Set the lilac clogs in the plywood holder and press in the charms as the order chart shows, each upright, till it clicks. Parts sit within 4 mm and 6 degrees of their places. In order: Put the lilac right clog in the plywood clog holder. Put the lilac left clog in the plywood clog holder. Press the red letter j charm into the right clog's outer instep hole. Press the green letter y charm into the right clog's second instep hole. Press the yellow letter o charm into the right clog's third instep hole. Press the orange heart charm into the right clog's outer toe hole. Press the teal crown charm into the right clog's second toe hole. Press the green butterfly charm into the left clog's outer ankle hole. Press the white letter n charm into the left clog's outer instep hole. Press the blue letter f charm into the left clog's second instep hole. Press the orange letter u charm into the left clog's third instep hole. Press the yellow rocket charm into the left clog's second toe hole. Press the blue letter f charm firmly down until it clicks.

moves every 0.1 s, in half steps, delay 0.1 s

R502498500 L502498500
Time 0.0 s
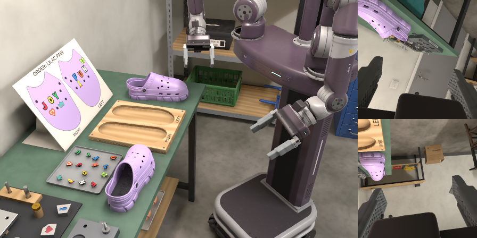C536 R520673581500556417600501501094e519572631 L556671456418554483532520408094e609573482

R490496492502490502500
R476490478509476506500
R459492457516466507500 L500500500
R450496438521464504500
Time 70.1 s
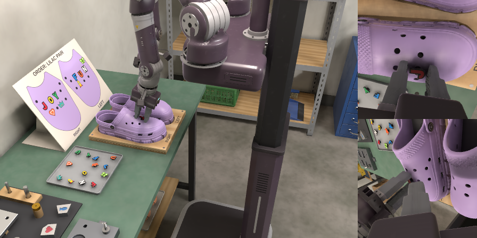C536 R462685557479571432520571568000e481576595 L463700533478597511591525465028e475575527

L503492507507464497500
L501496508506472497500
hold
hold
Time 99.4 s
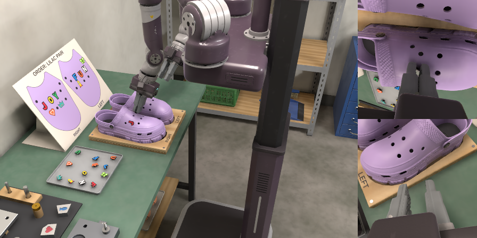C536 R482693591452570447422494562024e511583621 L458698543467594491587527459006e480576544

hold
hold
L496510499
hold
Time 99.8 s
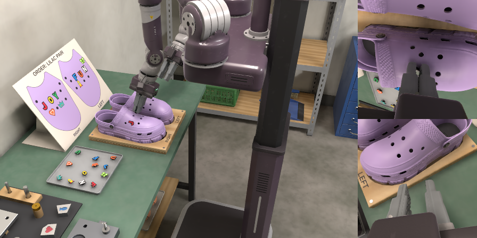C536 R482693592452570447422494562024e511583621 L458698544467594491587527459006e480576544

hold
L497508493502508498500
L496508489506516497500
L491510487510516500500
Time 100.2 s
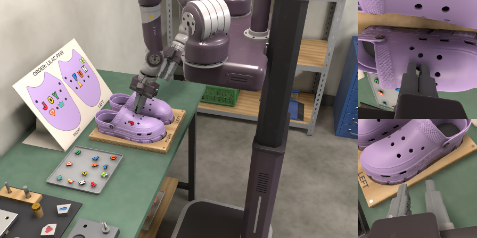C536 R482693592452570447422494562024e511583621 L458698543467594493586527456006e480576543

L490512488514510501500
hold
L490512492504500499500
hold
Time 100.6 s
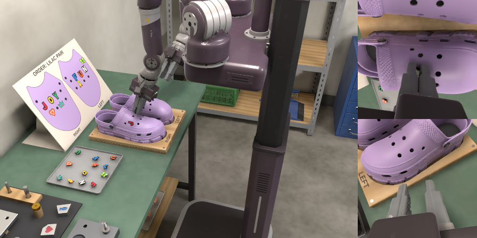C536 R483693592452570447422494562024e511583621 L458698543467594503582531452006e479576537

hold
L492516489494496491500
L491518487490492481500
L491518485490492480500
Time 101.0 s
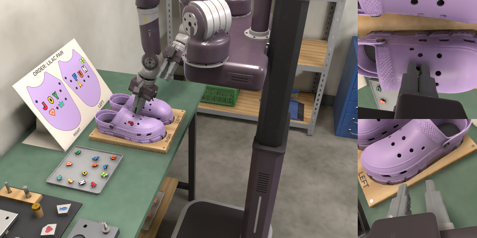C536 R483693592452570447422494562024e511583621 L458698542471596501584526453006e478576536

L491518487493492483500
L491518487493494487500
L493518487494496491500
L493518487498498500500
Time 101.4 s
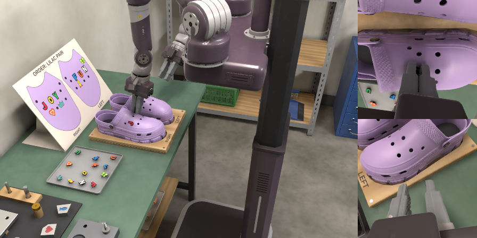C536 R482693592452570447422494562024e511583621 L457698542483599496589513456006e471574538

L493518487502500510500
L493518487503504514500
L493518487503506516500
L493518487506506521500
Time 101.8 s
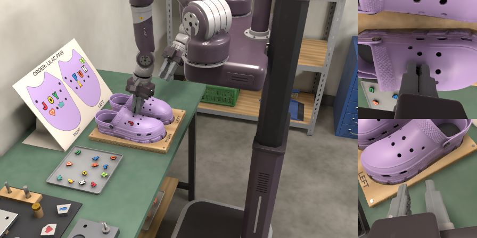C536 R483693592452570447422494562024e511583621 L457698542476597499587520454006e474574537

L494518489507506525500
L494516489503504516500
L492516491
hold
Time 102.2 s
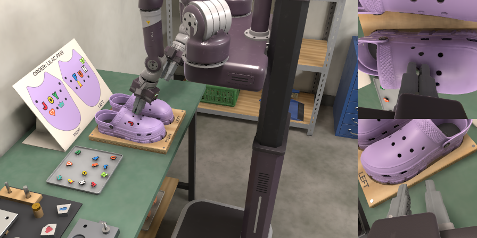C536 R483693592452570447422494562024e511583621 L457699542463593504581534452006e480577536

hold
L491516487496496489500e484508493
L490516488492492477500e468504494
L490516488490490478500
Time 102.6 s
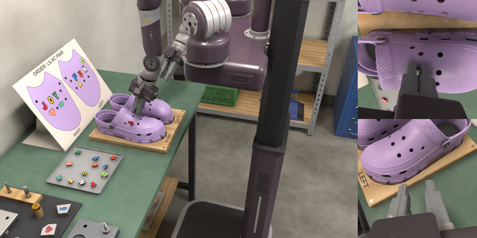C536 R483693592452570447422494562024e511583621 L457699542468595502583529453006e479576535

L490518488491492483500
L490518488491494487500
L491518487490494492500
L491520487493498505500
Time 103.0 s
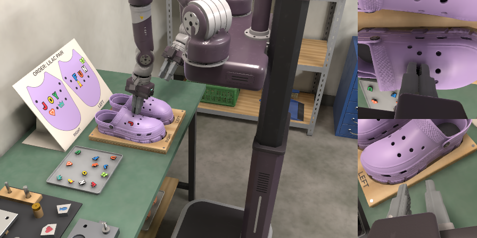C536 R483693592452570447422494562024e511583621 L457699542480598494588515456005e472574539

L491520487494502522500
L490520488491504526500
L490520490486502523500
L490518490482496512500
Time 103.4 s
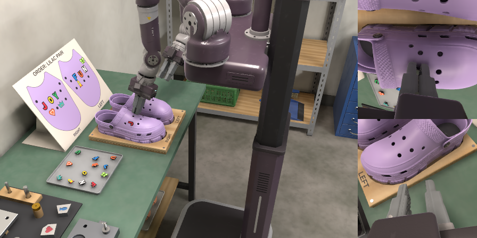C536 R483693592452570448422494562024e511583621 L457699542465593488584526453005e479577544

L490518490482494501500
L490518490483492497500
L490518490484492499500
L490516492478492504500
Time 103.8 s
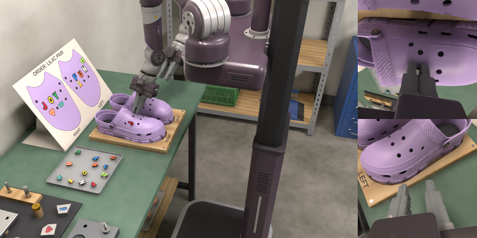C536 R482693592452570447422494562024e511583621 L457699542465591476587521455006e480579549

L493516493475494509500
L493516493481496508500
hold
hold
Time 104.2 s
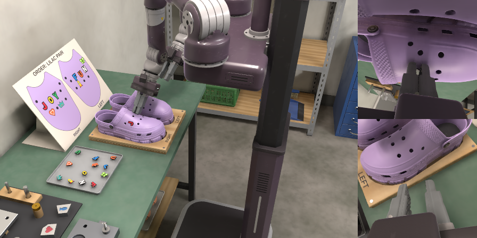C536 R482693592452570447422494562024e511583621 L457700542463585462588518456006e483583554

hold
L499504494
L504490497500502498500
L500470490494512499500
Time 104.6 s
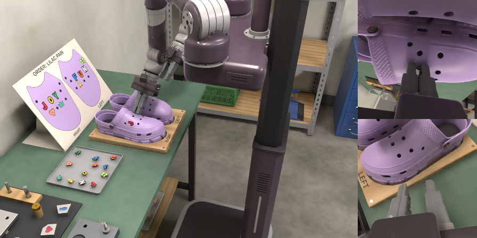C536 R482693592452571447422494562024e511583621 L458699542463585462587518455006e483583554

L490452480488526500524
L476450458484544493500
L458458439483558485500
L443478425487556476500
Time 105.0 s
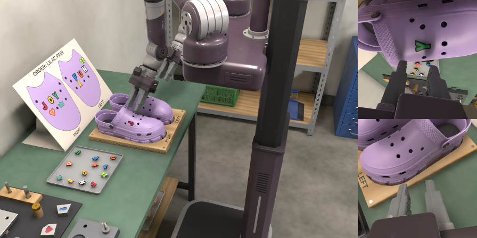C536 R482693592452570447422494562024e511583621 L454691536457583465575511435030e483576553

L438496418497548472500
L437514416509538472500
L442526419520530476500
L447536425529524482500
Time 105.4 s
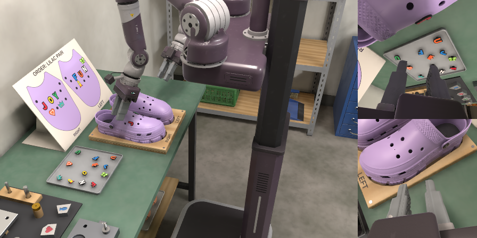C536 R482693592452571447422494562024e511583621 L440691520464591478550500413030e464570536

L450544428534520485500
L452550430528510478500
L450552428519500470500
L445554425508490466500
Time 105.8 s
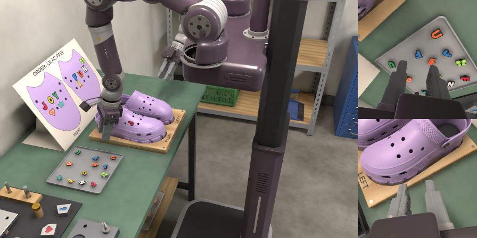C536 R482693591452571448422494562024e511583621 L428702503479598502542511410030e445577500

L445554425500482469500
L451550434498480478500
L459544445499482486500
L467536455499486492500
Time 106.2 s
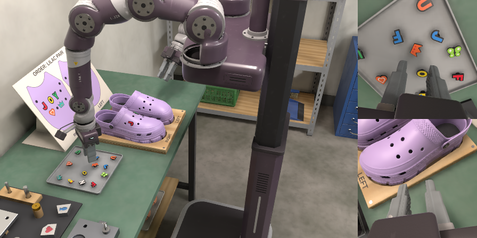C536 R482693591452571448422494562024e511583621 L418712489496600501553503415030e441587489

L476528468499490494500
L487514484
hold
hold
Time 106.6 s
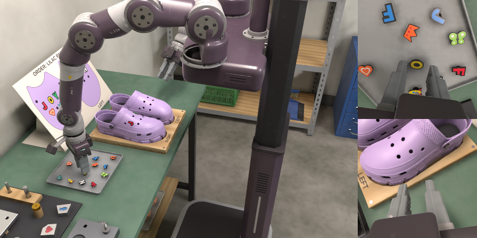C536 R482693591452571448422494562024e511583621 L414717483501600501558500418030e440596483

hold
hold
hold
L500500502
hold
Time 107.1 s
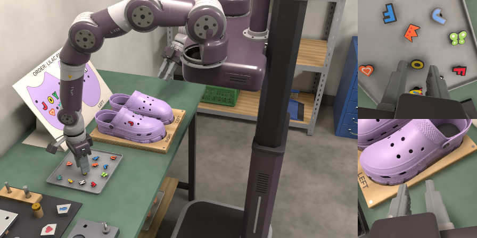C536 R482693591452571448422494562024e511583621 L414717484500600500558500418030e440596483

hold
hold
L504512497
L506524497498500500500
L506526499
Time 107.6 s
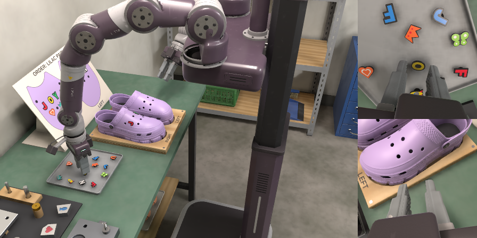C536 R482693591452571448422494562024e511583621 L414719484500600500558500418030e440597483

L502518500
L502512500
L502506500
L502502500
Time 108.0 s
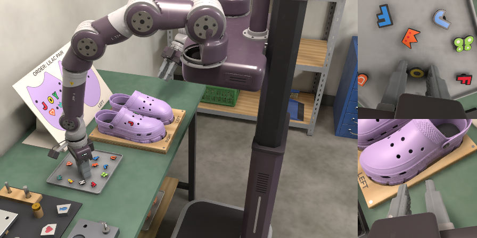C536 R482693591452571448422494562024e511583621 L414723484500600499558499418030e440601484

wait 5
L502498498
hold
hold
hold
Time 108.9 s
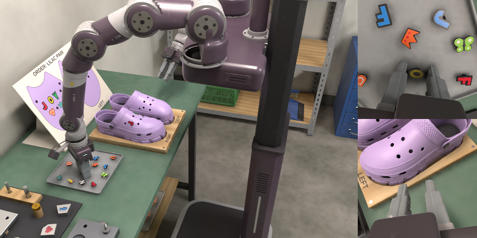C536 R482693591452571448422494562024e511583621 L414723484500600499558499418030e440602484

L502500500500500500470
hold
L502498500
hold
L507488505500502500500
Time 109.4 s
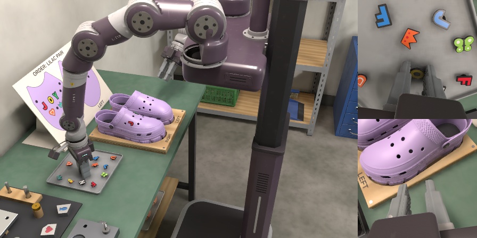C536 R482693591452571448422494562024e511583621 L414723484500600499558499418021e440602484

L517470515502506500500
L530452529503510504500
L540442541501512508500
L552440551500516510500
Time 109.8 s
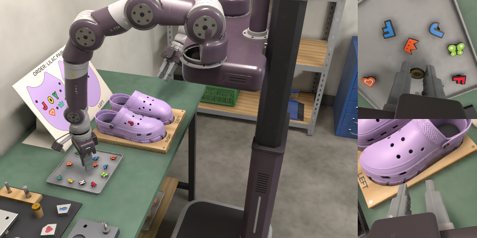C536 R482693591453571447422494562024e511583621 L418716488498600500554501416021e440595486

L558440558502520512500
L563442563502512512500
L566442567504496511500
L566444567506476509500
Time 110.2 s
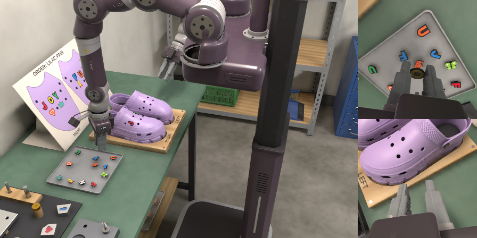C536 R482693591452571447422494562024e511583621 L430704500489599501546506411021e443580496

L565444565507458505500
L568448567509448502500
L568456569511446502500
L570470570513450502500
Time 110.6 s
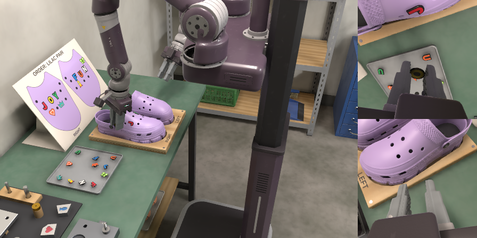C536 R482693591452571447422494562024e511583621 L444693515484599502569513429021e452569511

L573488574515452503500
Re502500500 L568508567517456503500e552516580
L559526554516460501500
L547528544514466501500
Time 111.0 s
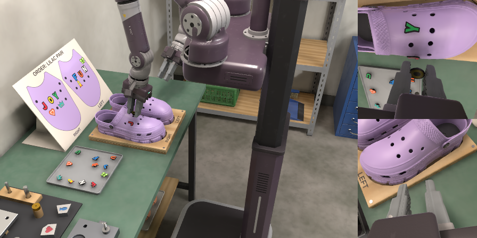C536 R482693592452570447422494562024e511583621 L458692529480598506588521458021e464567528

L537520536513474502500
L525508526510482500500
hold
L504500501
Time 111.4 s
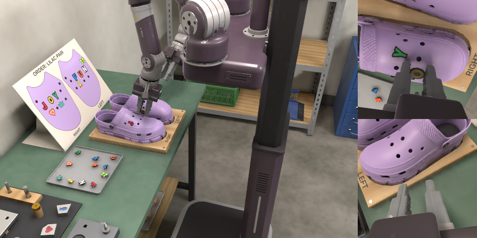C536 R482693592452571447422494562024e511583621 L464696537478597510594524475021e472572537

hold
hold
hold
L493510485500504500500
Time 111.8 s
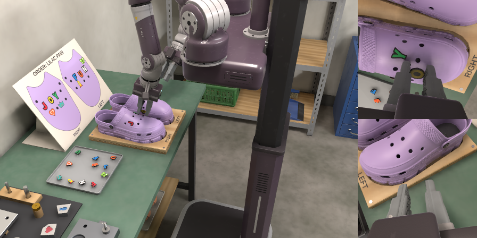C536 R482693592452571447422494562024e511583621 L464696537478597510594524475021e472572537

L487518474500508500500
L488518480
L494514491
L498510498500500502500
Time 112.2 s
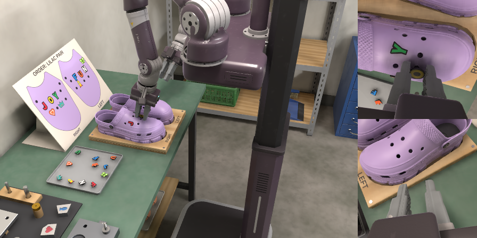C536 R482693591452571447422494562024e512583621 L462699533479597511593524471021e468575534

L500508500
hold
hold
hold
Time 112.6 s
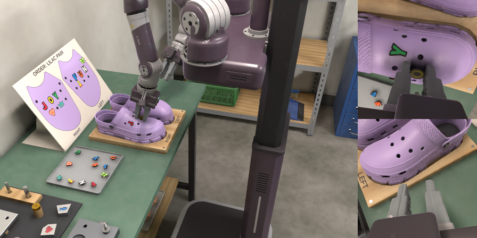C536 R482693592452571447422494562024e512583621 L462701534478597511593524471021e468577534

hold
hold
L500500498500500500510
L500500498500500500507
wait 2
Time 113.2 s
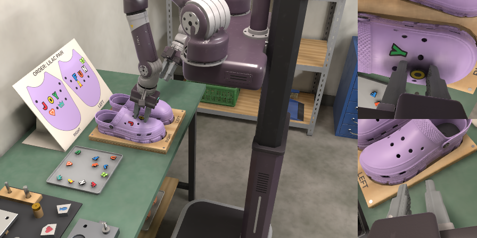C536 R482693592452571447422494562024e511583621 L462701534478597511593524471028e468577534

L502498498
L504490497
L506482497
L506484497
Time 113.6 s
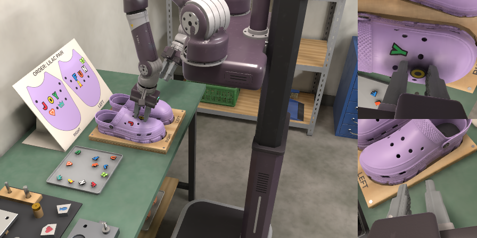C536 R482693592452571447422494562024e512583621 L462700534478597511593524471028e468576534

hold
hold
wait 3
L499500496
hold
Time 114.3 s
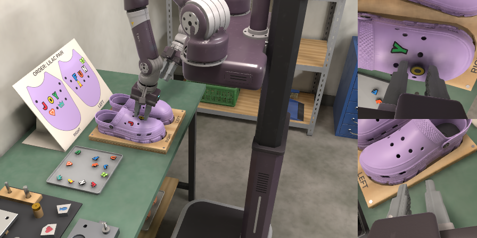C536 R482693592452571447422494562024e512583621 L462698533478597511593524471028e468575534

hold
hold
L504498497498502502479
L506496497498504502500
L506498497
